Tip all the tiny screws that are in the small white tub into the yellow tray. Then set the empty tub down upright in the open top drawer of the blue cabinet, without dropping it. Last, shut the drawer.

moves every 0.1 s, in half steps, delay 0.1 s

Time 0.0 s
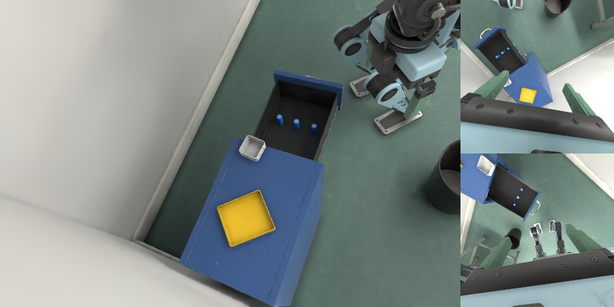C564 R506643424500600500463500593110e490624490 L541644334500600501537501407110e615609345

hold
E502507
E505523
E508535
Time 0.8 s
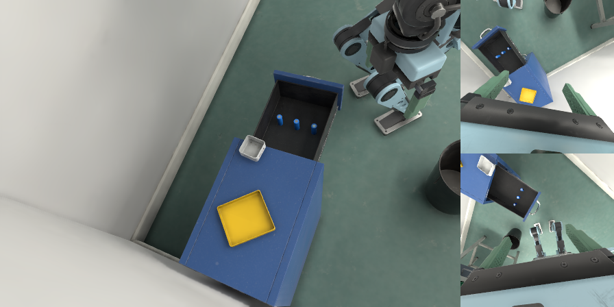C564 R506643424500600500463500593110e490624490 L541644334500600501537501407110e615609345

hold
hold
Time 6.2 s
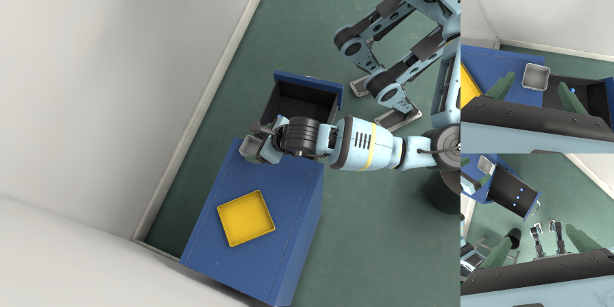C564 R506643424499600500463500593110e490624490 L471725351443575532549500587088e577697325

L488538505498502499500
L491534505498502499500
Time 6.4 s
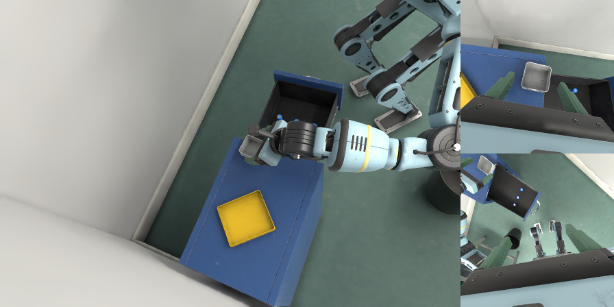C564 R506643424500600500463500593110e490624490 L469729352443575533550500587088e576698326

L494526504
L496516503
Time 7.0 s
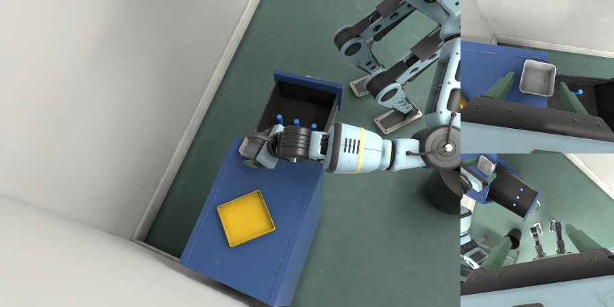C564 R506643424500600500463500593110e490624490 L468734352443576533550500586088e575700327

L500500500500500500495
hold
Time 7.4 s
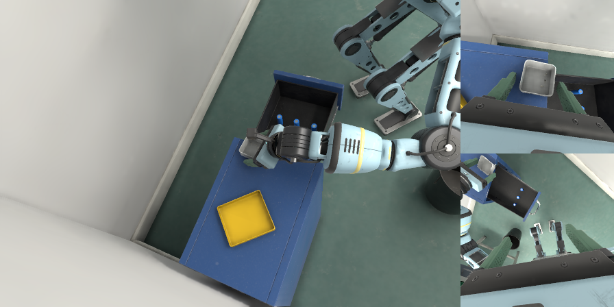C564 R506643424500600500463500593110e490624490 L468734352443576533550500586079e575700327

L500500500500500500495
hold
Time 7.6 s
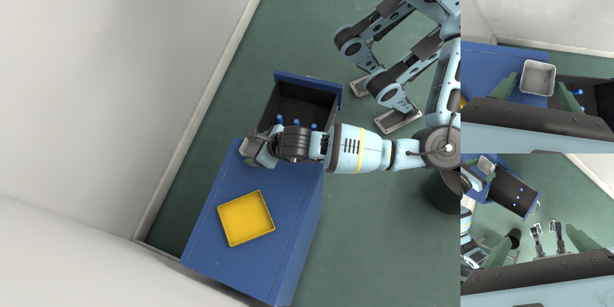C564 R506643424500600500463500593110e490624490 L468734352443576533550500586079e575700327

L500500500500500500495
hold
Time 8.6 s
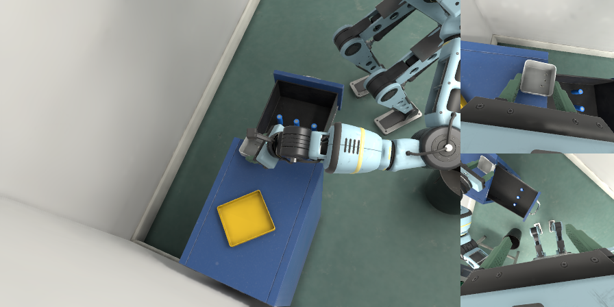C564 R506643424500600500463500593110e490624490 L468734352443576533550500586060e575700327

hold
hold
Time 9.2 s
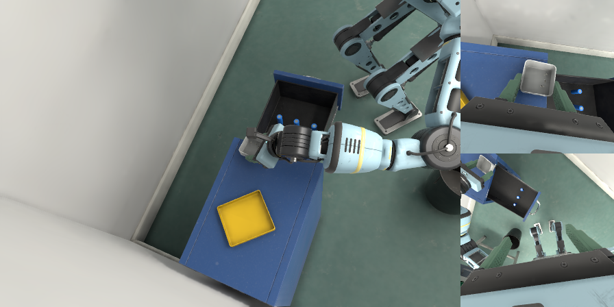C564 R506643424500600500463500593110e490624490 L468732352444576533551501586059e575699327

L493474470482516491500
L491478464478520489500
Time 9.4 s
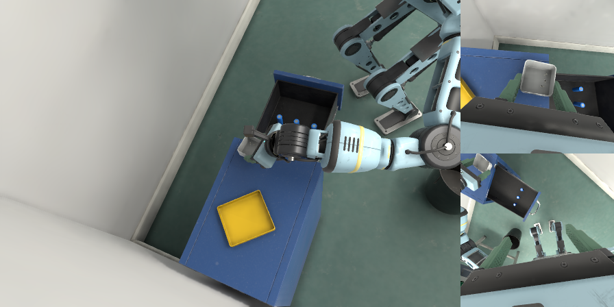C564 R506643424499600500463500593110e490624490 L467729350446578531554504584059e573697327

L491482460476522490500
L490486457474524489500
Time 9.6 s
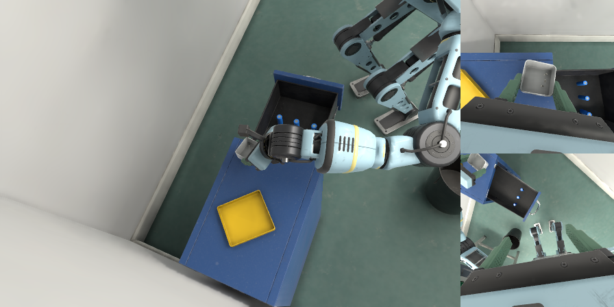C564 R506643424499600500463500593110e490624490 L467727346452583529561508579059e569694327

L489488454474524489500
L488488456473524491500
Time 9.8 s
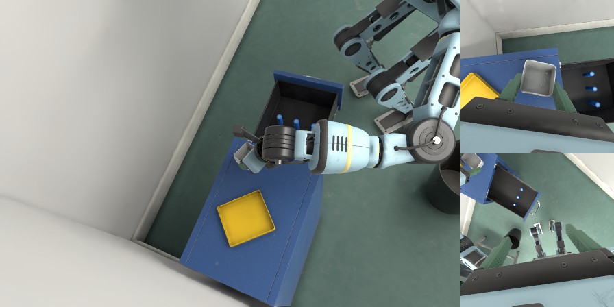C564 R506643424499600500463500593110e490624490 L466725341457587525568513572059e565691328

L490488457473522491500
L490488457472522489500
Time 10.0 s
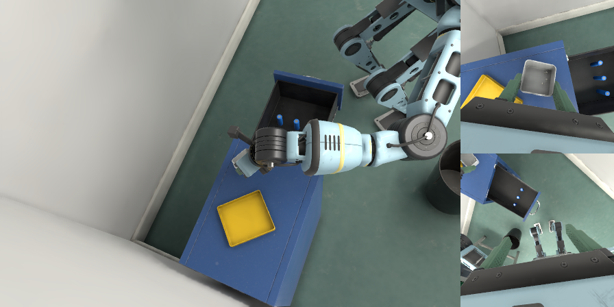C564 R506643424499600500463500593110e490624490 L464724336462591520575517564059e561688330

L490488457472524489500
L490488457474524489500
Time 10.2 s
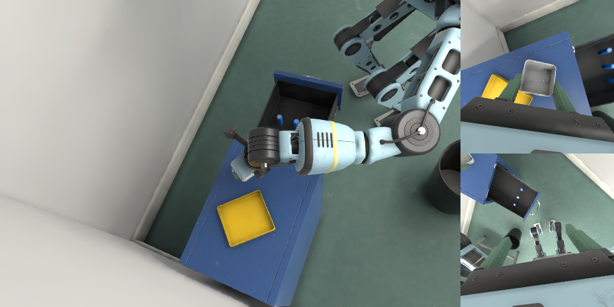C564 R506643424499600500463500593110e490624490 L463723332468594513581520556059e556685331

L490488457474522489500
L488488456473522491500
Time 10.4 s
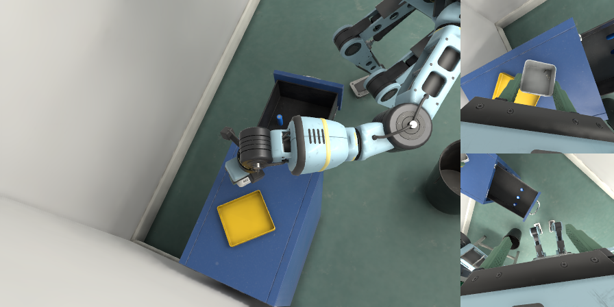C564 R506643424499600500463500593110e490624490 L462722327473596507586521546059e553682333

L490488457473524491500
L490490457474524489500
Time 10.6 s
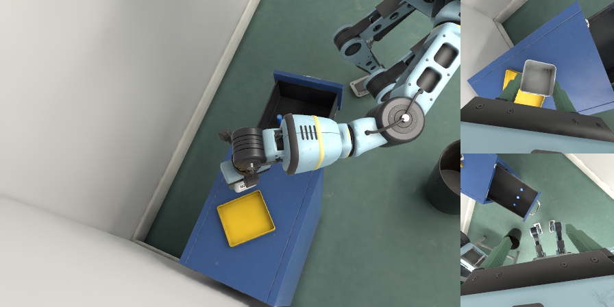C564 R506643424499600500463500593110e490624490 L461720321477597498592522533059e547678337

L489490459474522489500
L487492458473522491500
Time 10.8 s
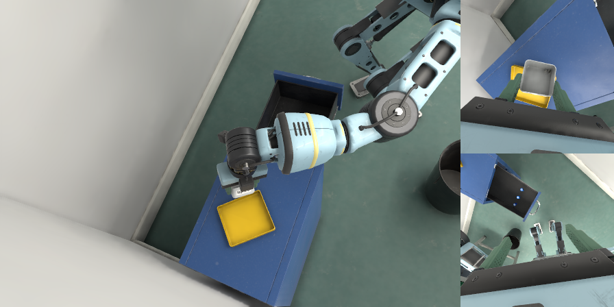C564 R506643424499600500463500593110e490624490 L460719316481598490595521523059e544675339

L487494458471524490500
L489496459471524490500
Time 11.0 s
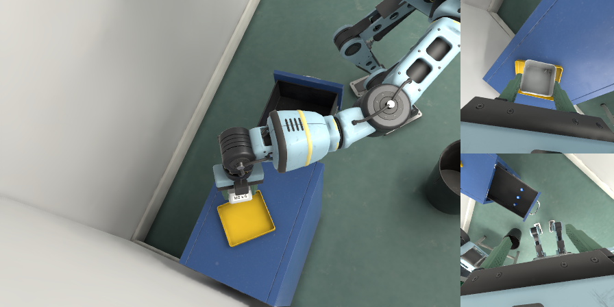C564 R506643424499600500463500593110e490624490 L459719313483597484597520515059e542674341

L489494459474524489500
L490496457474524489500
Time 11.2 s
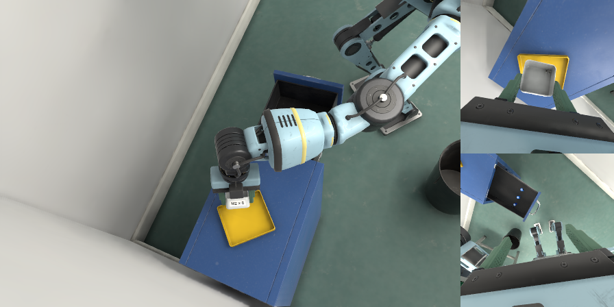C564 R506643424499600500463500593110e490624490 L458718308485596475599516504059e540673343

L489496459473522491500
L489496459473522491500
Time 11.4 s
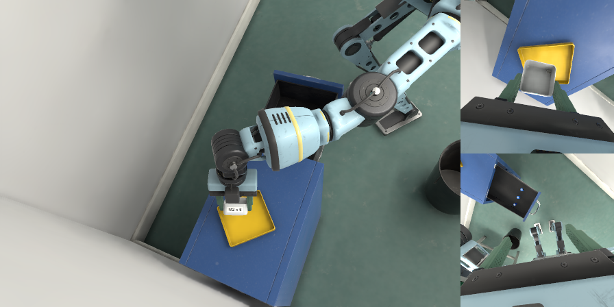C564 R506643424499600500463500593110e490624490 L457718303486594468599512493059e537672346

L489496463476522490500
L491496469479518492500
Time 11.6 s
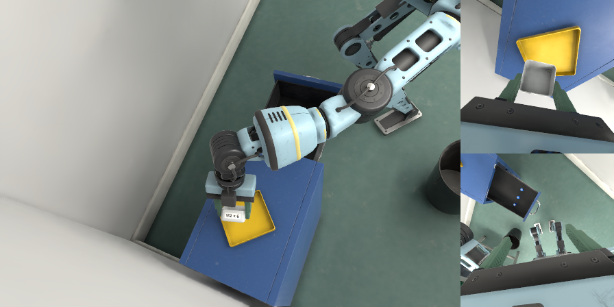C564 R506643424499600500463500593110e490624490 L456717299487591460598508484059e535671349

L493498479485512495500
L495500487490508497500
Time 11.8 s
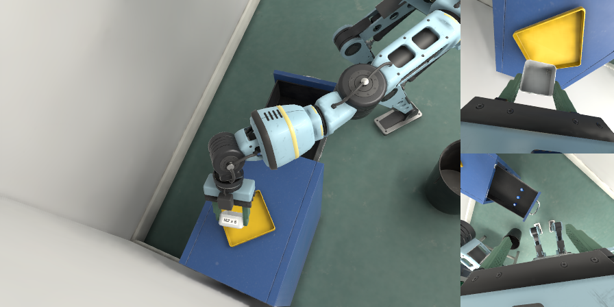C564 R506643424499600500463500593110e490624490 L455717295486587453597502475059e533671352

L498500495
hold
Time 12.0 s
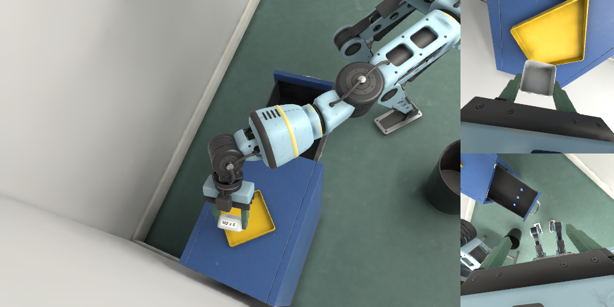C564 R506643424500600500463500593110e490624490 L454717294486586450596500473059e533671352

L500500500
L500500500
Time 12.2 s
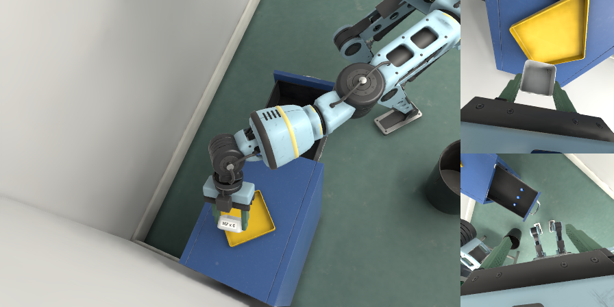C564 R506643424499600500463500593110e490624490 L454717293486586450596500473059e533671351

hold
L500500500497500501500
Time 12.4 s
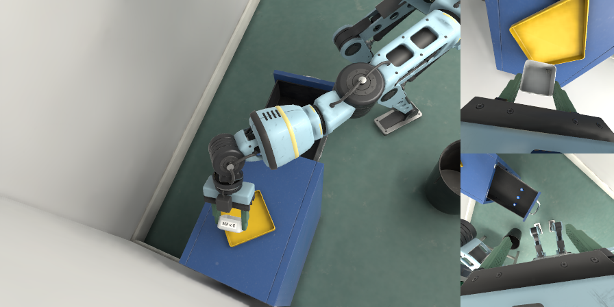C564 R506643424500600500463500593110e490624490 L454717294486586450596500473059e533671352

L499504502490500502500
L501510503482500505500e531512460
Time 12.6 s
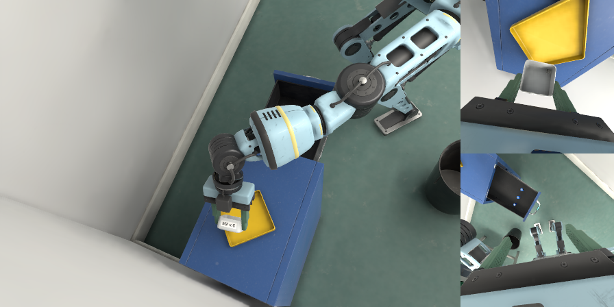C564 R506643424500600500463500593110e490624490 L454717294486585449596500473059e535672349

L503512504476500508500
L503512508471500510500
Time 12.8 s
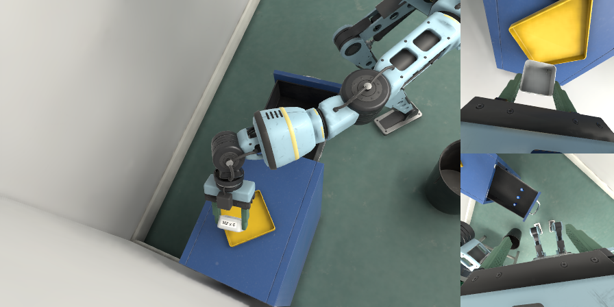C564 R506643424500600500463500593110e490624490 L454718294485582444596500473059e537673347

L502512510465500512500
L501510512463500511500
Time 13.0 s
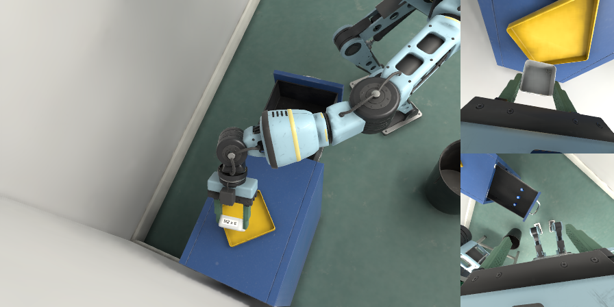C564 R506643424500600500463500593110e490624490 L455719295482574436596500473059e541675342

L504506511463500511500
L504500511463500511500
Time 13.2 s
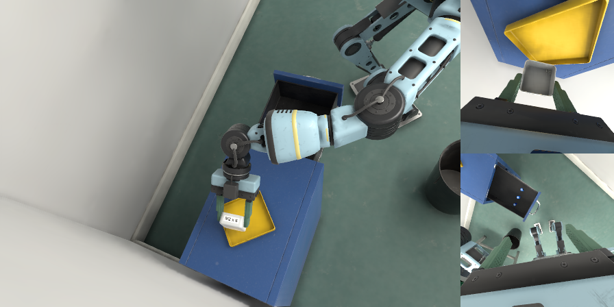C564 R506643424500600500463500593110e490624490 L455720296478561424596500473059e544678340

L504498511464500509500
L503496513469500509500
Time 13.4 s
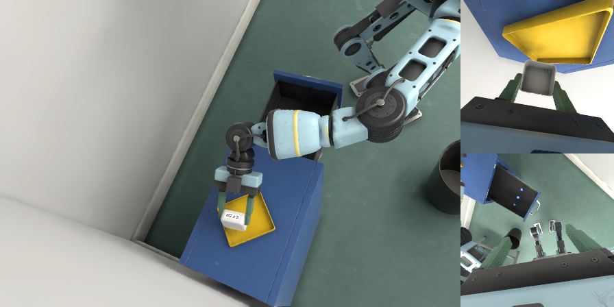C564 R506643424500600500463500593110e490624490 L455721297477553418596500473059e544679339

L501494512473500509500e496504504
L501492507477500506500
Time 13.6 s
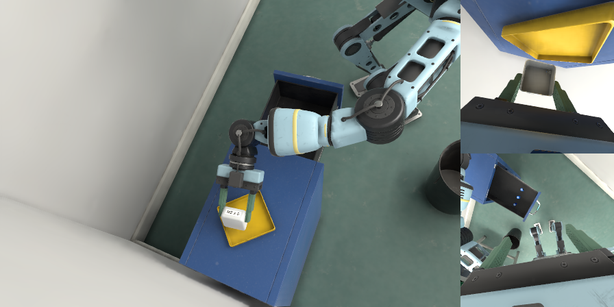C564 R506643424500600500463500593110e490624490 L456720299475542413596500473059e544680340

L501488507482500505500
L502488505487500505500
